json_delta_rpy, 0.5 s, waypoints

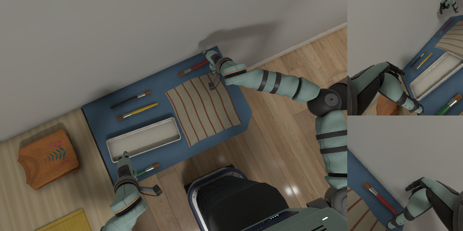R 713 -102 913, 15 0 -99, 99 5 15, 56, tips 13 -8 104, 13 83 105, 5 36 63. L 460 315 1025, 0 0 -100, -100 0 0, 56, tips 13 8 104, 13 -84 105, 5 -37 62. Base. Camera 425 177 1845, 16 -7 -99, -41 -91 0

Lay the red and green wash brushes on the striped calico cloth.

{"right": {"position": {"x": 31.8, "y": 16.7, "z": -74.4}, "rotation": {"roll": 0.1, "pitch": -1.5, "yaw": 0.4}, "grip": 0.31, "thumb": {"thumb_x": 0.3, "thumb_y": 22.7, "thumb_z": -12.7}, "index": {"index_x": 0.1, "index_y": -17.4, "index_z": -12.9}, "middle": {"middle_x": 0.0, "middle_y": -0.2, "middle_z": -0.4}}, "left": {"position": {"x": -23.8, "y": 13.1, "z": -118.1}, "rotation": {"roll": -0.5, "pitch": 0.7, "yaw": -0.1}, "grip": 0.29, "thumb": {"thumb_x": 0.3, "thumb_y": -23.7, "thumb_z": -13.2}, "index": {"index_x": 0.1, "index_y": 23.0, "index_z": -14.0}, "middle": {"middle_x": 0.0, "middle_y": 0.0, "middle_z": -0.1}}, "base": {"forward": 0.1, "left": 0.0, "turn_left": 0.0}}
